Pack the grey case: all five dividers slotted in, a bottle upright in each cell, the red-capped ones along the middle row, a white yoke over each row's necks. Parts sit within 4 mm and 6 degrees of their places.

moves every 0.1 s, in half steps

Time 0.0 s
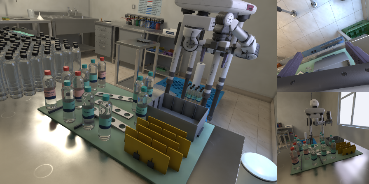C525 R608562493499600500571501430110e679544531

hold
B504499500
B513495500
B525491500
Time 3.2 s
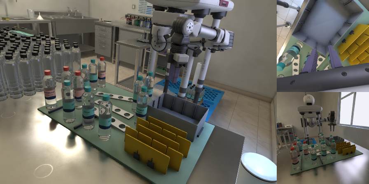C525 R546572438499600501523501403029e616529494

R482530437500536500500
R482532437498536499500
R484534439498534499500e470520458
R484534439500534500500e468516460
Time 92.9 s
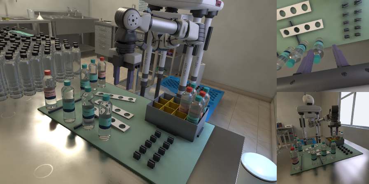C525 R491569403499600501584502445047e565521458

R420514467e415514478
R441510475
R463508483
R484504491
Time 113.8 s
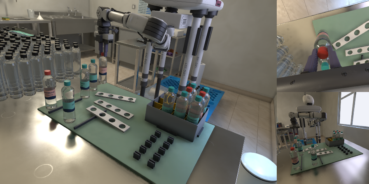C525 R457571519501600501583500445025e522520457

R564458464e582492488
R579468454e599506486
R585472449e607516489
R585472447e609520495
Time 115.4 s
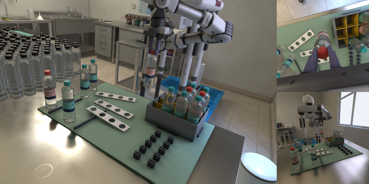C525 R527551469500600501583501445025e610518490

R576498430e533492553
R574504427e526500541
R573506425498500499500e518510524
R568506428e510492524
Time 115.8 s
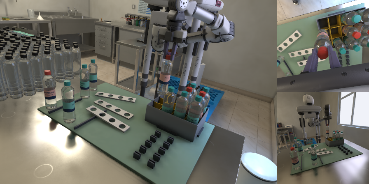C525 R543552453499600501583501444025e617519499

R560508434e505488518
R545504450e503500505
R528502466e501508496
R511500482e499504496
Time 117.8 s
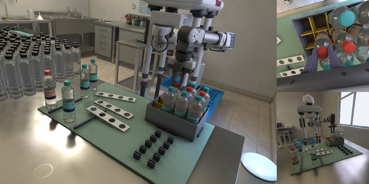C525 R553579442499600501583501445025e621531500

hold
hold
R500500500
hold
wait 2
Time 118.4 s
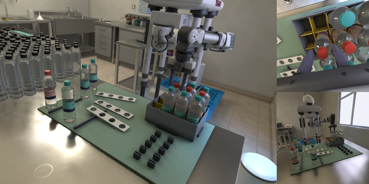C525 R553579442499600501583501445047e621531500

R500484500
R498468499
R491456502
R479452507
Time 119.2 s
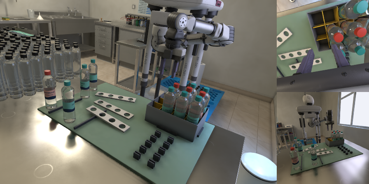C525 R538568447499600501583501445047e615522493

R398492531e447468446
R397492533e440468446
R399494534e436470447
R397496533e431480443
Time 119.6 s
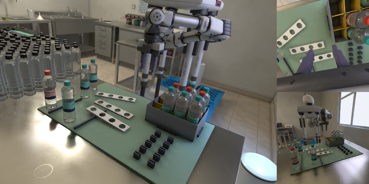C525 R516566454500600501583500445047e602515481

R397498533e423506433
R397498533e416508435
R398500531e412498444
R399502534e406512444
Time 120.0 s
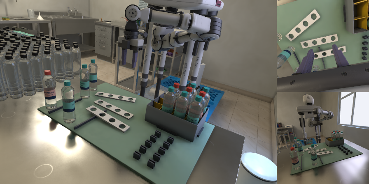C525 R494566461500600501583500445047e583514468

R397504533e400516449
R398508531e398500463
R398508531e401490474
R399508534e397490481
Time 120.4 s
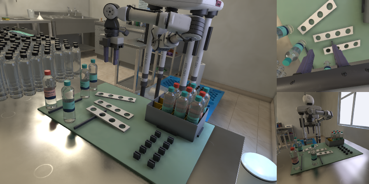C525 R471567469500600501583500445047e560515459

R399510534e396500485
R400512532e392526484
R402512531e397530490
R411512527
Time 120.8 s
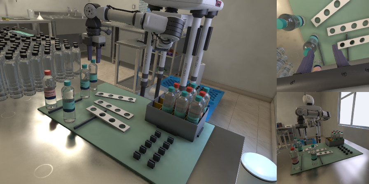C525 R449570476501600501583500445047e537518456

R433508523
R456506515
R480504505
hold
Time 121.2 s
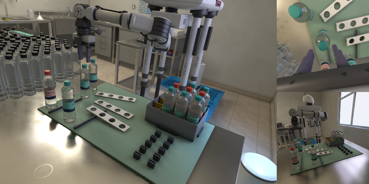C525 R439571479500600501583500445047e526520457

hold
hold
R500514500
R500532500
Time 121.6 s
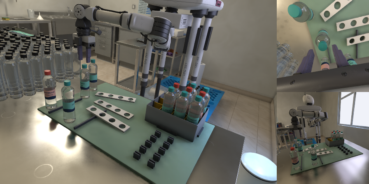C525 R439572479500600501583501445047e526520457

R500542500
R500540500500500500460e501514496
R500526500500500500460
R502512501500500500460
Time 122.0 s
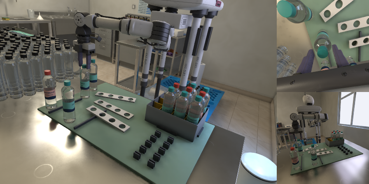C525 R439580479500600501583500445044e526524456

R500504500500500500460
R500500500500500500471
R500500500
hold
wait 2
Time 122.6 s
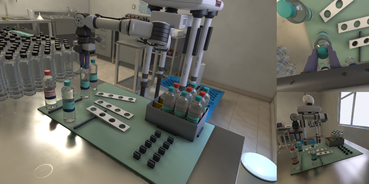C525 R439581479500600501583500445025e526524456

R500486500
R502468499
R511448499
R523436500e524470505
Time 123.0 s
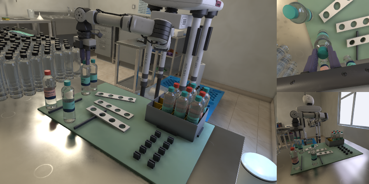C525 R441573479500600501583500445025e527522456

R548444499e547468503
R575458498e573476500
R592468497e590490498
R599470497e597492502
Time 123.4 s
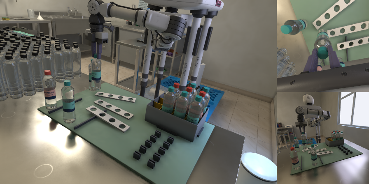C525 R457564478500600501583501445025e542517456

R602472498e604494508
R602472498e602498514
R603472496e601506518
R602474493e604510523
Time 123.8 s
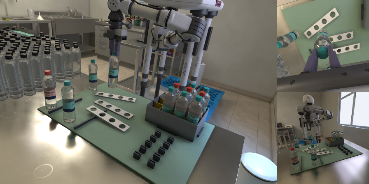C525 R480559478500600501583501445025e564517459

R602476493e602514529
R602478491e598518534
R603478487e602502551
R604480486e604496565
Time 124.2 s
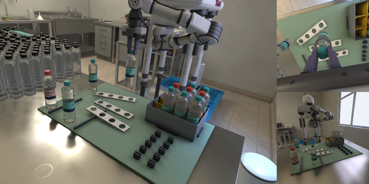C525 R502554475500600501583501445025e586519467

R602482483e601492576
R602482479e595490585
R602484477e587486595
R601486474e576498590
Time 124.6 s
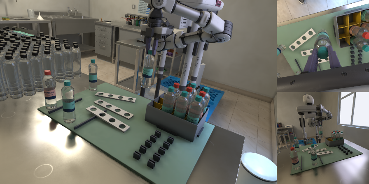C525 R524551471500600501583501445025e607517486

R600492470e564500589
R599498466e556496590
R598502461e543496583
R595504458e533496574
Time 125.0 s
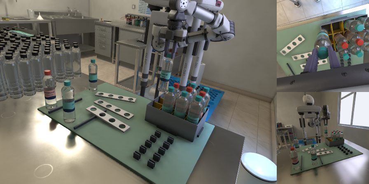C525 R546552463499600501583501445025e619517505

R587508456e523496558
R578508458e518508538
R559504467e512514518
R538502477e506510508
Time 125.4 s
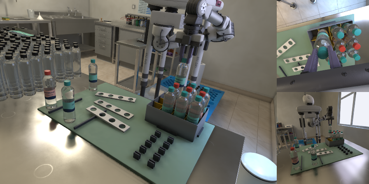C525 R561553455499600501583501445025e624519514

R516500488
hold
hold
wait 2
R500506500
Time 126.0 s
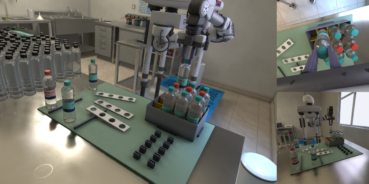C525 R562554454499600501583501445025e624520514

R499518502
R499526502
R500528500
R500530500
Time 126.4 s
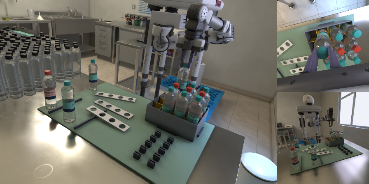C525 R562559454499600501583501445025e625523514

R500532500
R500540500e505514504
R500550500
R499556502
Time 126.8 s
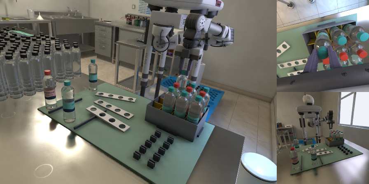C525 R562569454500600500583501445025e626527515

R499556502
R499544502
R500530500500500500522
R500514500
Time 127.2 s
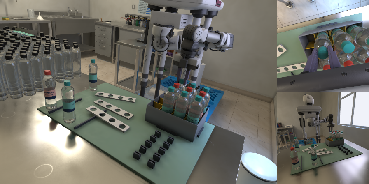C525 R562579454499600500583501445025e628533515

hold
hold
hold
hold
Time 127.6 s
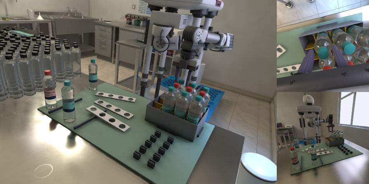C525 R562580455499600500583501445047e628533515

hold
hold
R500484500e498486501
R498468499e496476501
R492456498
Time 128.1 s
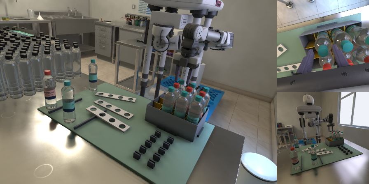C525 R562576454500600500583501445047e627531515

R481452495
R458464488
R432480483
R411488477e457468424
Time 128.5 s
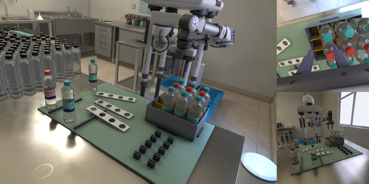C525 R553568452500600501583501445047e623525506

R402490472e448466419
R397492473e440468419
R397494473
R397494473
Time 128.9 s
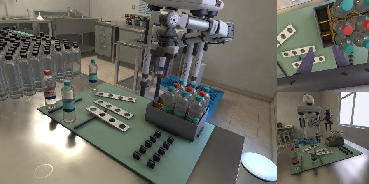C525 R531567446500600501583501445047e609518488

R397494473
R399496474e421482434
R399498474e417482441
R397500473e414488445
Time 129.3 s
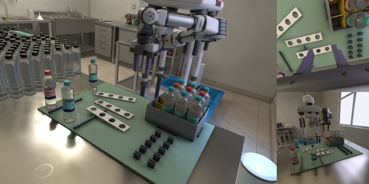C525 R508566440500600501583500445047e592515473

R397500473e411496448
R397502473e409498454
R399504474e408502459
R399504474e406504465
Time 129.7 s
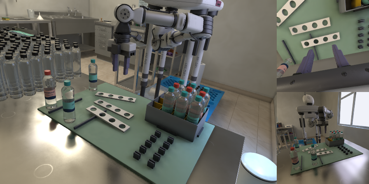C525 R486566434500600501583501445047e571514462

R398506471e402508470
R398508471e401510476
R400510472e399514482
R399512474e397516488
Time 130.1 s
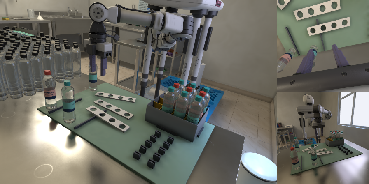C525 R463568428500600501583501445047e548516457

R399512474e396520494
R404512473e398518502
R413512476
R435508480
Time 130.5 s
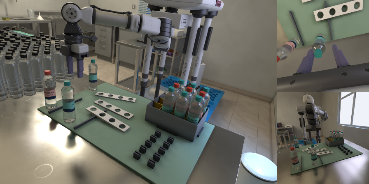C525 R442570423500600501583501445047e525520457

R458506486
R481504493
hold
R501500498
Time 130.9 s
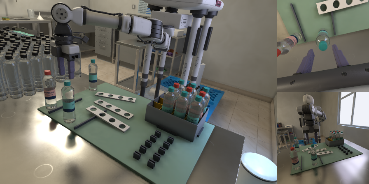C525 R437571421500600501583501445047e518522458

hold
R500502500
R500516500
R501532498
R501542498
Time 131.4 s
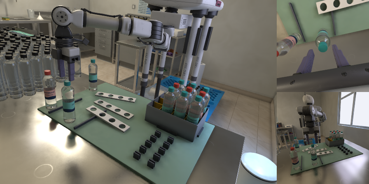C525 R437574421500600501583501445047e519524457

R500542500500500500460
R499528502499500502460
R502514501500500500460
hold
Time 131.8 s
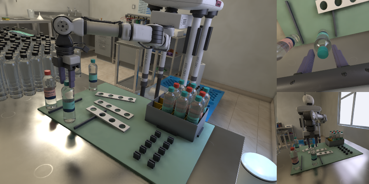C525 R437581421500600501583501445038e520527456

R500500500500500500463
hold
hold
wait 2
R500484500e499486504
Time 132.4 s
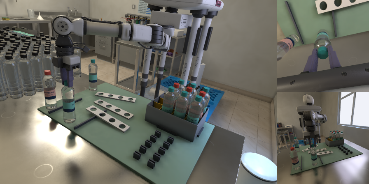C525 R437581421500600501583501445025e520527456

R502464501e500476506
R512444501e509472505
R526432505e524470503
R556440509e556464499
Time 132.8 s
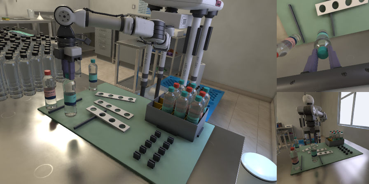C525 R440571422500600501583501445025e522522457

R581454514e586464497
R598462515e600468499
R601462516e603472504
R603466519e603476510
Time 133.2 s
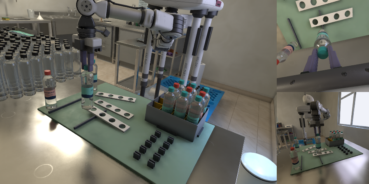C525 R459562425499600500583501445025e543515457

R603468519e601478518
R605470517e599480524
R605472517e598484528
R605474519e595488533
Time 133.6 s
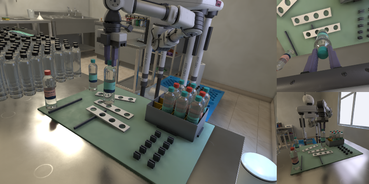C525 R482556429499600500583501445025e565510462

R607478518e593492539
R607480518e592496542
R607484518e589500546
R607490518e585504551
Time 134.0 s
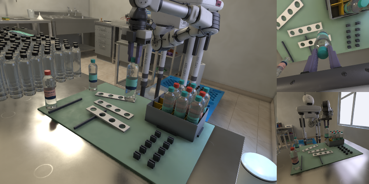C525 R505552433499600500583501445025e585510471

R607496518e582510554
R603502519e577516553
R593508516e567520550
R570508511e549516541
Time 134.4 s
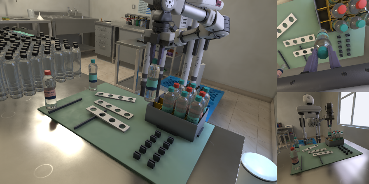C525 R527553437499600500583501445025e602513483

R545504509
R522500504
hold
hold
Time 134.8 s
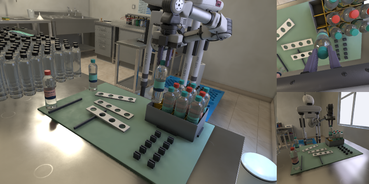C525 R533554438499600501583501445025e606514487

R500508500
R502518501
R502526501
R500528500
